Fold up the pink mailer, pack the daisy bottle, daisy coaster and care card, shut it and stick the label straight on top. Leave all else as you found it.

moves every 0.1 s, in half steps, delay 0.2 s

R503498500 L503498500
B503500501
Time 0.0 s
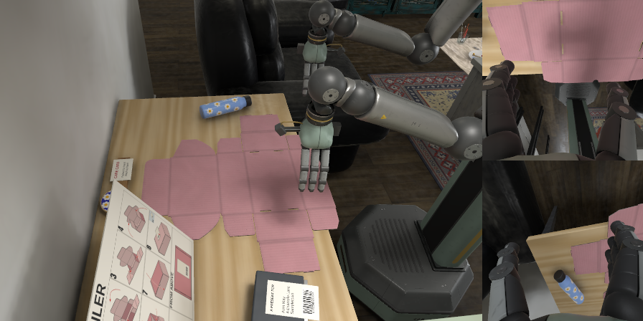C546 R565676524500600501500501400126t500425645i523574647m500574647r477574647e653644522 L549665409501600500501500600126t500576645i523426647m500426647r477426647e634635404

B509502502
B518504505
B527505507
B535506509
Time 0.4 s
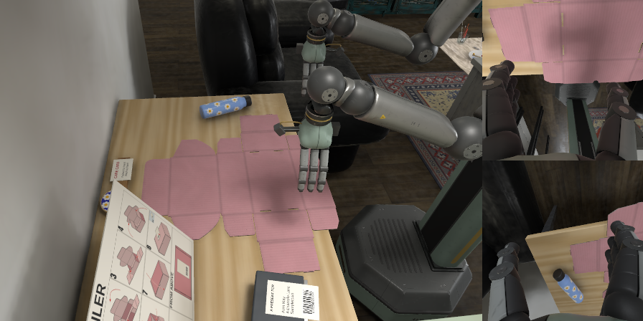C546 R563676524499600500500500400126t500425645i523574647m500574647r477574647e651644522 L547665408501600500500500600126t500576645i523426647m500426647r477426647e633635404

B542508510
B546509512
B549509513
B551510513
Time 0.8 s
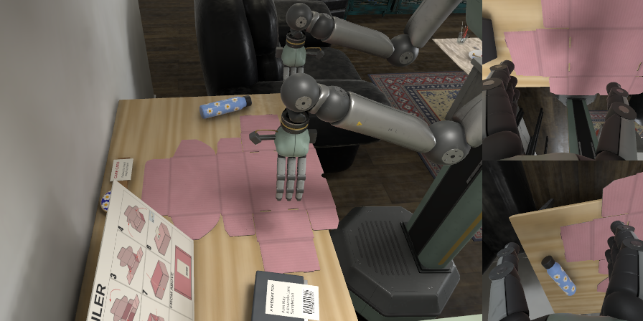C546 R547676518499600500503500400126t500425645i523574647m500574647r477574647e634643518 L534665402501600500498500600126t500576645i523426647m500426647r477426647e619635399

B552510513
B549509513
B547509513
B543508511
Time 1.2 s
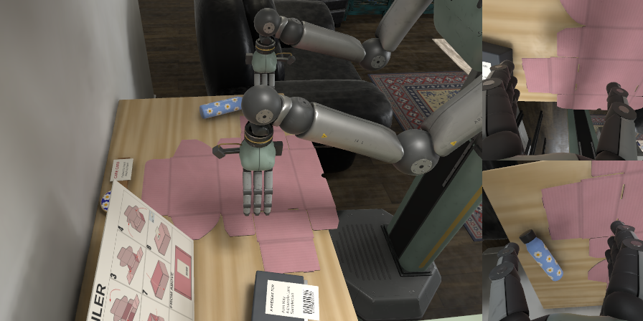C546 R519676506500600501507501400126t500425645i523574647m500574647r477574647e610643511 L512665389501600500493500600126t500576645i523426647m500426647r477426647e600635392

B537507509
B530505508
B521504506
B512502504
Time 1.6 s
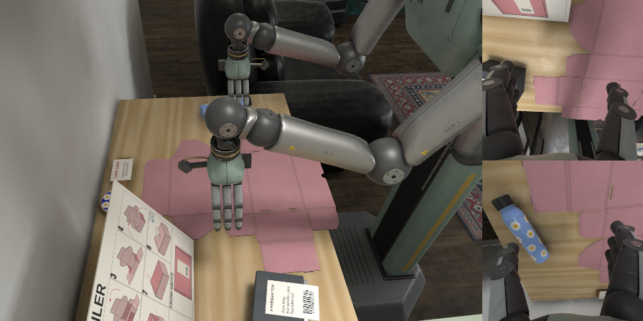C546 R500676496500600501511501401126t500425645i523574647m500574647r477574647e590644504 L496665380501600500490500599126t500576645i523426647m500426647r477426647e584635385

hold
hold
hold
hold
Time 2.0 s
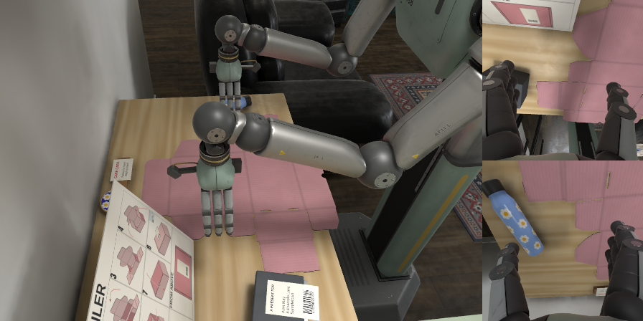C546 R495676494500600501512501401126t500425645i523574647m500574647r477574647e583644502 L493665377501600500489500599126t500576645i523426647m500426647r477426647e579635382

hold
hold
hold
hold
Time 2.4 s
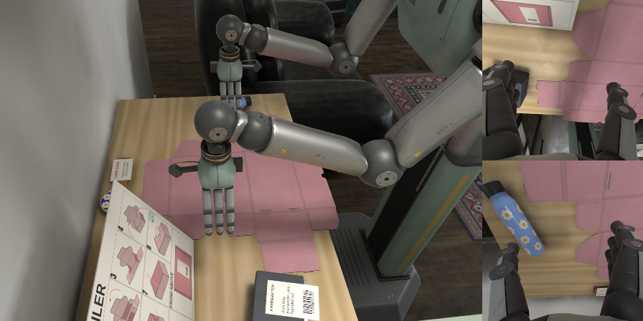C546 R496676494500600500511500401126t500425645i523574647m500574647r477574647e583643502 L493665377501600500489500599126t500576645i523426647m500426647r477426647e578635383

hold
hold
hold
L503500500497500500500
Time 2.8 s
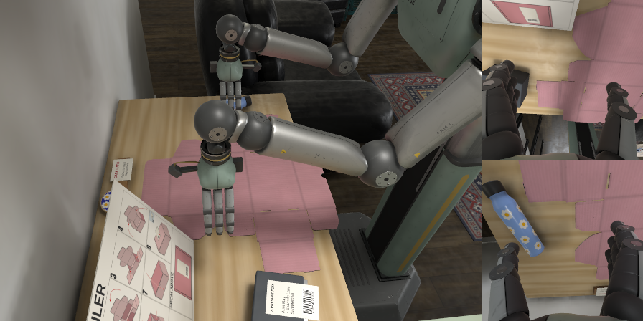C546 R496676494500600500511501401126t500425645i523574647m500574647r477574647e583644502 L493665377501600500489500599126t500576645i523426647m500426647r477426647e578635383

L507504496494500500500
L516508493492502497500
L521512490487504496500
L527518487482504496500
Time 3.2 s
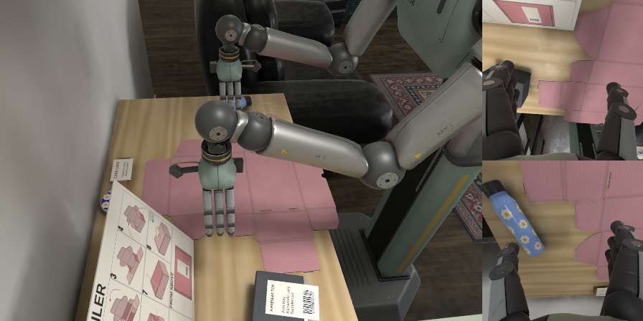C546 R495676494500600500511501401126t500425645i523574647m500574647r477574647e583644502 L494666377501600497489503599126t500576645i523426647m500426647r477426647e579635382

L531524486476506496500
L531526483472510497500
L521524482470520501500
L499522484467534507500
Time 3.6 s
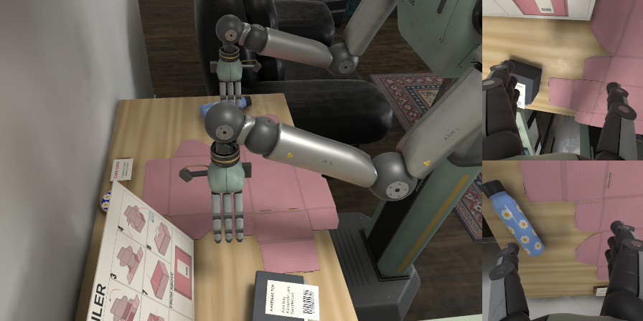C546 R496676494500600500511501401126t500425645i523574647m500574647r477574647e583644502 L499670374504599484493517598126t500576645i523426647m500426647r477426647e583637375

L463512492467554516500
L434502501469572520500
L419498516472582520500
L422500530473588516500
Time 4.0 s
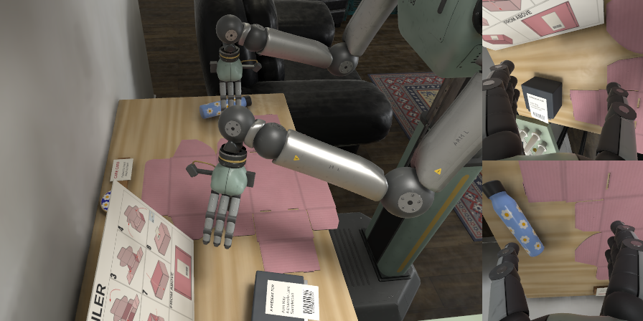C546 R496676494500600500511501401126t500425645i523574647m500574647r477574647e583644502 L497674370491591460517541590126t500576645i523426647m500426647r477426647e587636364

L436506541475592511500e487468451
L453518550477596506500e487464448
L473530552479596499500e489462449
L489536551480594494500e489462452
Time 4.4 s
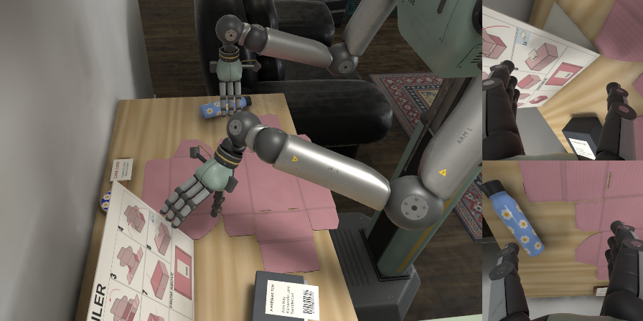C546 R496676494500600500511501401126t500425645i523574647m500574647r477574647e583643502 L479676377450578463564562545126t500576645i523426647m500426647r477426647e584629353

L500534548484592493500e484458456
L509528545487590490500e483456460
L516520538490584490500e482456467
L523516531493580490500e482458470
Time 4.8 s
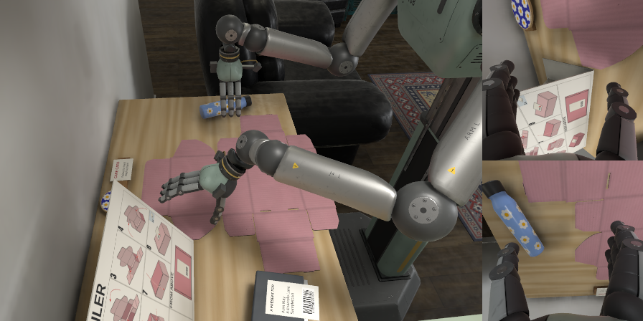C546 R496676494500600501511501401126t500425645i523574647m500574647r477574647e583644502 L476683387438577488578561491126t500576645i523426647m500426647r477426647e582621342

L531512523496576490500e482456473
L540508511496570490500e483458475
L547504501499566490500e486458475
L552500496503560489500e487460479
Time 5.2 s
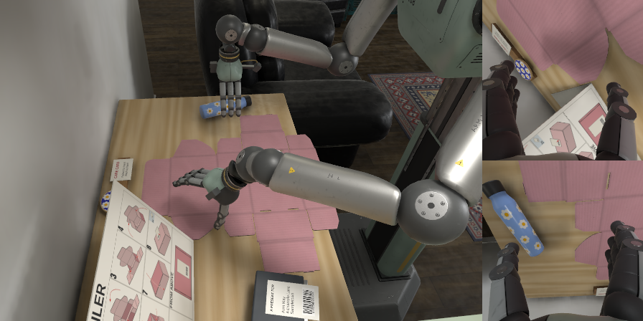C546 R496676494500600501511501401126t500425645i523574647m500574647r477574647e583643502 L482688394449583522559553439126t500576645i523426647m500426647r477426647e579611334

L554496491504552487500e490462482
L554494486506546489500e494466483
L551490483507540490500e494470486
L548486483508534492500e496474487
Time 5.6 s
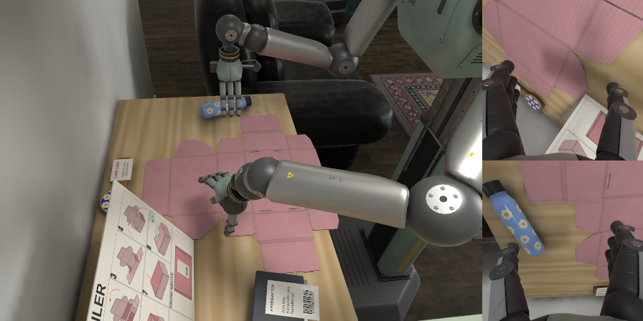C546 R496676494500600501511501401126t500425645i523574647m500574647r477574647e583644502 L494689393469586541532550419126t500576645i523426647m500426647r477426647e577602329

L544486484508530492500e494476492
L537488486507524493500e494482494
L530488487506518494500e493484496
L524490490506512494500
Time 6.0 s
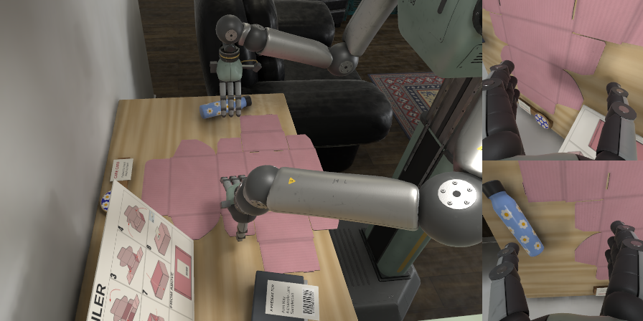C546 R496676494500600501511501401126t500425645i523574647m500574647r477574647e583643502 L504687390486584552515554417126t500576645i523426647m500426647r477426647e577596325

L516490496503508497500
L510494499501504499500
hold
hold
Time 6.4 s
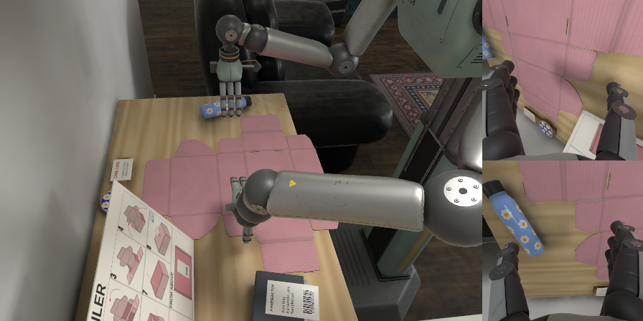C546 R496676494500600501511501401126t500425645i523574647m500574647r477574647e583643502 L509685387493583555509556418126t500576645i523426647m500426647r477426647e577593323

hold
hold
L503498503
L504496504
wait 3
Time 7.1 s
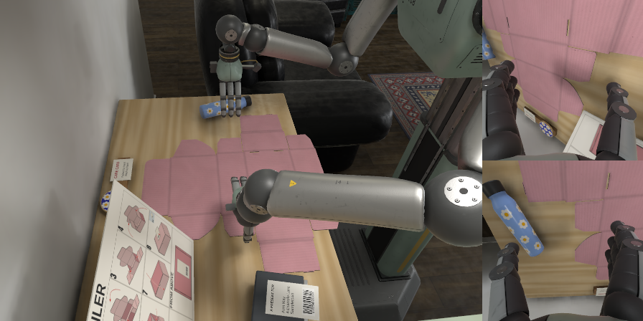C546 R496676494500600501511501401126t500425645i523574647m500574647r477574647e583643502 L509685388494583556509556418126t500576645i523426647m500426647r477426647e577593323

R499498501
R493498501501500504500
R480496500504500510500
R469494497506500517500
R458492494507498524500
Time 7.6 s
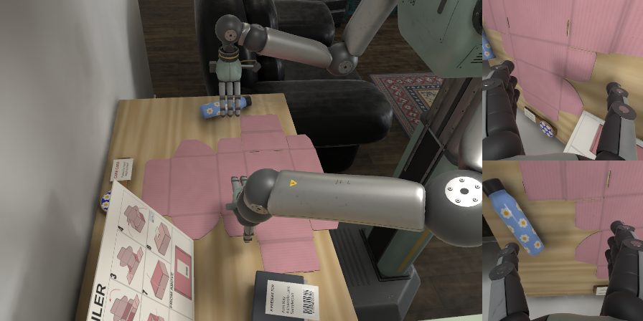C546 R495676494499600501511501401126t500425645i523574647m500574647r477574647e583643502 L509685388494583556509556418126t500576645i523426647m500426647r477426647e578593323

R449490489507496530500
R439486479507496535500
R435482469504494538500
R436482456500488540500
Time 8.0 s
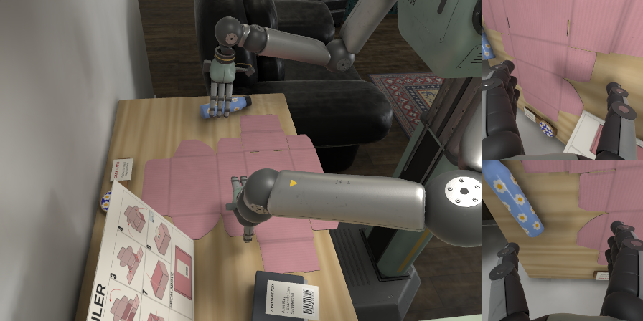C546 R485674492481598506512509401126t500425645i523574647m500574647r477574647e581643507 L509685388494583556509556418126t500576645i523426647m500426647r477426647e577593323

R442484442494484542500e484492535
R453486428487482541500e483488545
R469492415482476535500e482484547
R483496404476472530500e479480547
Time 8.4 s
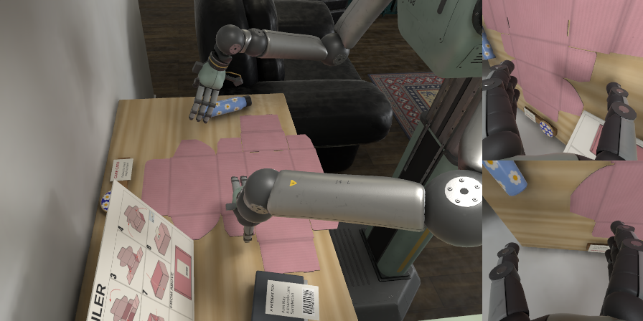C546 R470671482453588505516514402126t500425645i523574647m500574647r477574647e578641515 L509685388494583556509556418126t500576645i523426647m500426647r477426647e578593323

R498498397472468523500e470474550
R508498398469466514500e458464551
R518500411467466504500e446452551
R527506434470468493500e439442552
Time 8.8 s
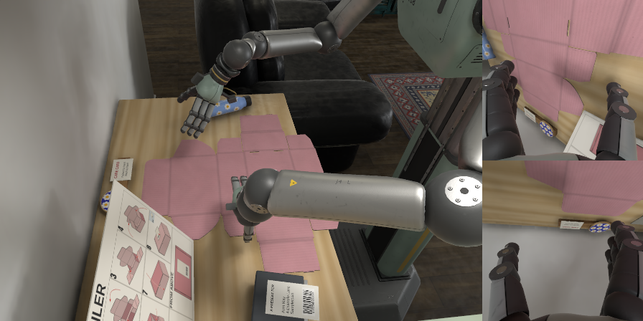C546 R465669461436574480533504406126t500425645i523574647m500574647r477574647e573637526 L509685388494583556509556418126t500576645i523426647m500426647r477426647e578593323

R538518462473472482500e439434552
R547530493477476472500e445430552
R552538524484482462500e453430550
R557540551489490455500e459430547
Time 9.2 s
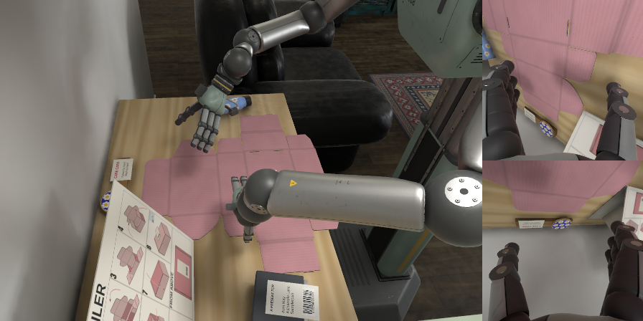C546 R469671446444569454551486415126t500425645i523574647m500574647r477574647e561625538 L509685388494583556509556418126t500576645i523426647m500426647r477426647e578593323

R557536571493498451500e468432544 L501498501
R554532585497504449500e476436538
R551524590500508452500e480440534
R545516590501510453500e489446531
